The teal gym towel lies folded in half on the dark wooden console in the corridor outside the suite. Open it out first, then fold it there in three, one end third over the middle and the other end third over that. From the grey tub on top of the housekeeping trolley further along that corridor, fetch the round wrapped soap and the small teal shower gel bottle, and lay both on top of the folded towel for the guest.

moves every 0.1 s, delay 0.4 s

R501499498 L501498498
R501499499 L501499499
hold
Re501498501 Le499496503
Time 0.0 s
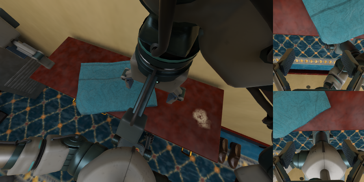C569 R512553270500600500593500464096e569538230 L422559298500600500593500464096e385538236 E522569

hold
R500499497e503495501 Le497492502
R501501499e504494501 L501500499e496491502
Re504492500 Le496489501
Re504493501 Le496489502
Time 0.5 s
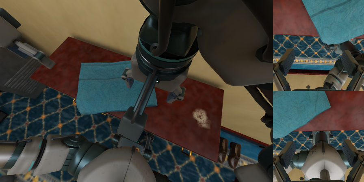C569 R512554271500600500593500464096e569538230 L423560299500600500593500464096e385538236 E522569

Re503491500 Le496488502
Re504490500 Le495487501
Re504489500 Le495485501
R501500498e504488499 L500499498e495484501
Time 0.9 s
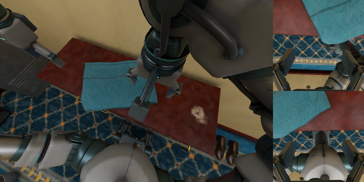C569 R514561276500600500593500464096e573541235 L425566305500600500593500464096e385541241 E522569

Re504488499 Le495484502
Re503487500 Le495484503
Re503487500 Le495484503
Re503487500 Le496484503
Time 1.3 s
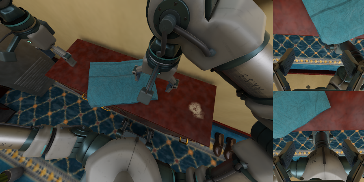C569 R517570284500600500593500463096e578545242 L428575313500600500593500464096e386544248 E522569

Re502487500 Le496484503
Re502487500 Le496484503
Re502487500 Le496484504
R500498498e502487500 Le496484504
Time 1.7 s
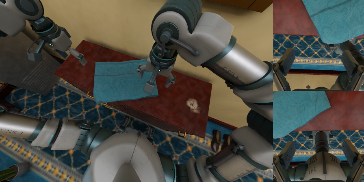C569 R521582294500600500593500463096e585549250 L432587323500600499593500464096e387546258 E522569

Re502487501 L501498498e497483504
R501499498e502487501 Le497483504
Re501486500 Le497484504
R501498498e501487501 Le497484504
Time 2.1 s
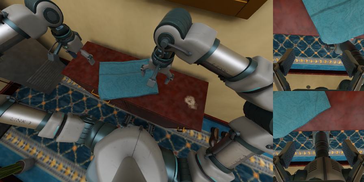C569 R524590301500600500593500463096e589552257 L435596330500600499593500464096e388550265 E522569

Re501487501 Le497484505
Re500486501 L500497498e497484505
Re500487502 Le498484505
Re500490502 Le499487505
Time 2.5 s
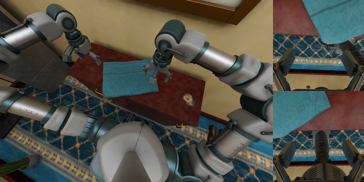C569 R527600309500600500593500463096e592556263 L438606337500600499593500464096e389552273 E522569

Re500492502 Le499490504
Re499494502 Le499493504
R501497498 L501497499
Re499496501 Le500495503
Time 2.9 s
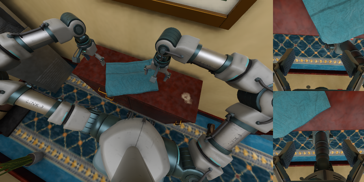C569 R529609315500600500593500463096e596559269 L440615343500600500593500464096e391554280 E522569

hold
hold
L500498498
hold
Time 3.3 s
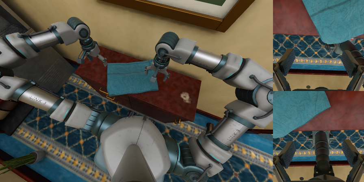C569 R530614317500600500593500463096e597560272 L441619345500600499593500464096e391555284 E522569

hold
hold
B499503502
B495513507
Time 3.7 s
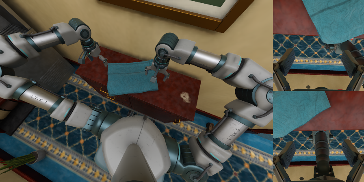C569 R531615318500600500593500463096e597561273 L441621346500600500593500464096e391555285 E522569

B489527513
B484540519
B481548522
R488498502 B480549523
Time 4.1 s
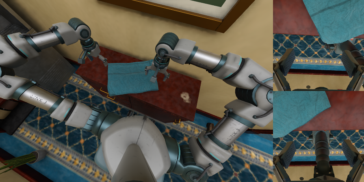C569 R530615318500600500593500463096e596560272 L441620346499600500593500464096e391555285 E522569

B482543521
B487531516
B493515509
B498504505
